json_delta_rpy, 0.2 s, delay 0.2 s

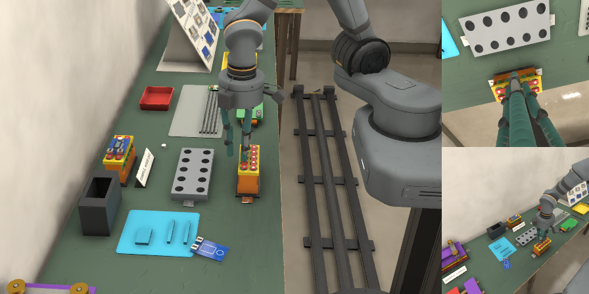R 418 -26 88, 0 0 -100, 50 -86 0, 29. Base. Camera 388 1011 762, 6 -84 -54, -100 -7 0

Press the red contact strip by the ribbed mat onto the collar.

{"arm": {"position": {"x": -0.3, "y": 0.0, "z": -1.7}}}
